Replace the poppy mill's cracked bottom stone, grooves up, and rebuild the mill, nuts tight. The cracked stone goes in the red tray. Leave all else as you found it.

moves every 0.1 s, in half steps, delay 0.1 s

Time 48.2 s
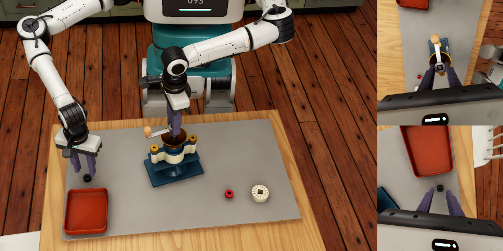C548 R430802464500600500403500526040e395712527 L501759477500600500467500594034e571682503

L500470500
L498484500
hold
hold
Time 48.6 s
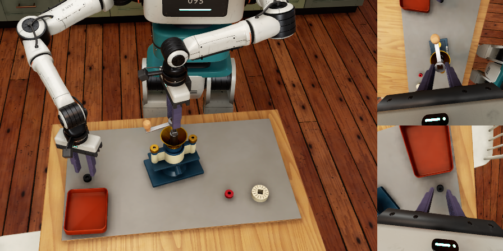C548 R430802464500600500403500526040e395712527 L501753477500600500467500594034e571679504

hold
R509492502500498500491 L512498497
R517482504500494500500 L526496496499500502500
R534466506500492500500 L547492491
R549452509500488500500 L569492488499500504500e567488505
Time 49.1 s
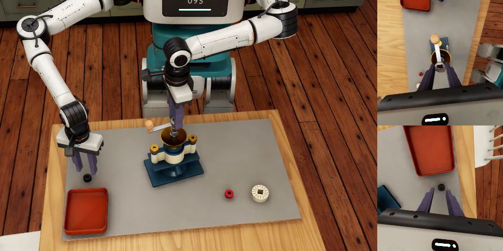C548 R432800465500600500403500524031e395711527 L503753476499600500467500594034e574679504

R564438512500484500500 L589500484
R575428511500482500500 L596516482499500504500
R577426515500482500500 L593542485499498504500
R577426515500482500500 L579566488
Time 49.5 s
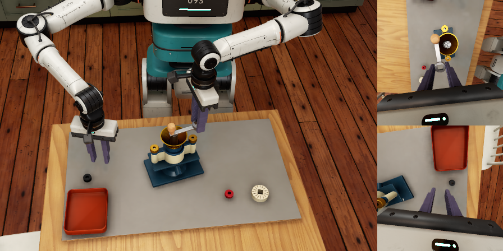C548 R445787467500600500401500512031e397707523 L522754473496600499467500594034e592678505

R577426515502482500500 L563584489499500502500
R577426515502482500500 L551594490
R579424514500480500500e543462463 L547596491499500502500
R577424515500480500500 L545596492e528546506
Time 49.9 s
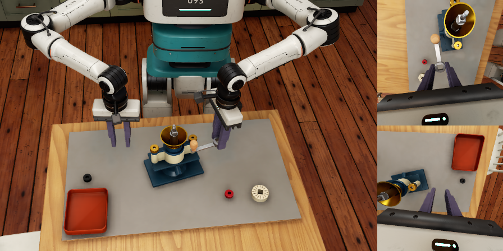C548 R463770470500600500400500499031e403702516 L537772470495600498466500594034e604688507

R575426515502482500500 L545596492499500502500e524544507
R577432515502482500500 L543596492499500502500e522548507
R581452514500480500500 L541588492499500502500e518546508
R584476516500480500500 L533576492e512538507
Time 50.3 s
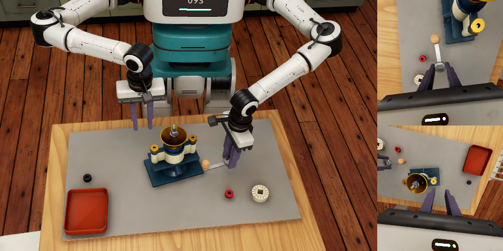C548 R480754473499600500401499484031e414693509 L547794468493600498466500594034e609699508

R577500515500482500500 L519564495499500502500e505534505
R569514513500484498500 L508550498e498526500
R547518510501488498500 L502536500
R528512504 L500520500
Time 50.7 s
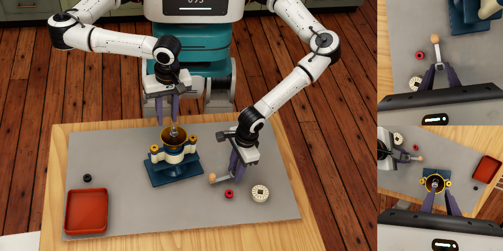C548 R497752477499600500405499470031e427691502 L552809467492600497466500594034e610706509

R513506503500498498500 L498506500
R504502501
hold
R500500498500500500500
